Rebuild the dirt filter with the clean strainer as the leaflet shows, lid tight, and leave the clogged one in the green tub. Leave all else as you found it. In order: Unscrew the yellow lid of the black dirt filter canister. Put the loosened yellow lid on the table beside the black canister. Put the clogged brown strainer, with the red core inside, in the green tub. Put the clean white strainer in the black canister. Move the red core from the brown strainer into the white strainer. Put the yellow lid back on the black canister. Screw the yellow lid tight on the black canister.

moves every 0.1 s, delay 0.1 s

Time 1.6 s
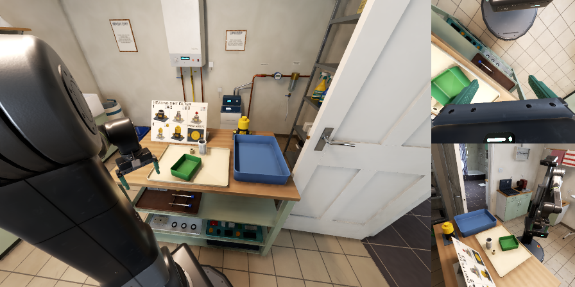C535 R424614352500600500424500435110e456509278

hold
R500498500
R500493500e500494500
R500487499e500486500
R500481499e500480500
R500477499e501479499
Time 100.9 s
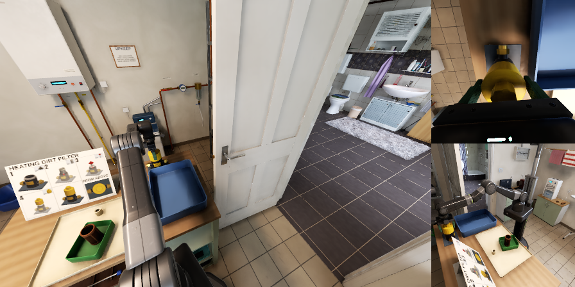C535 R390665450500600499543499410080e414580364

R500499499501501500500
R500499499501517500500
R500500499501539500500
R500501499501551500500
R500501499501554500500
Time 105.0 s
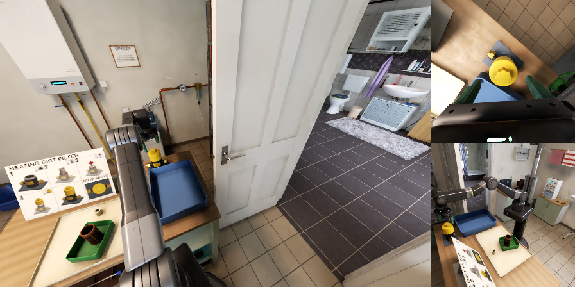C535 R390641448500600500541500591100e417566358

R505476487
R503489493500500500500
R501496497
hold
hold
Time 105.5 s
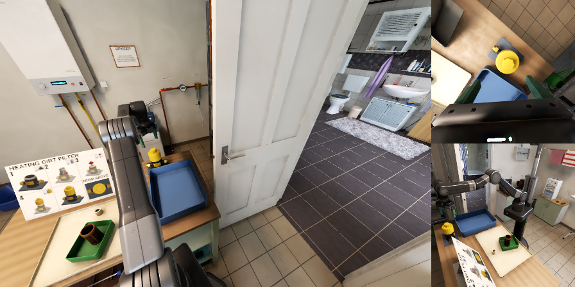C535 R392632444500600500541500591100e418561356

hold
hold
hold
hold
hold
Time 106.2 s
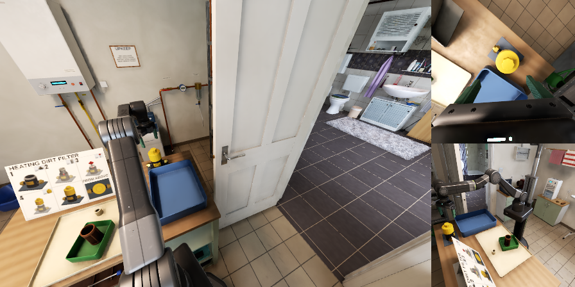C535 R392632444500600500541500591100e418561356

done
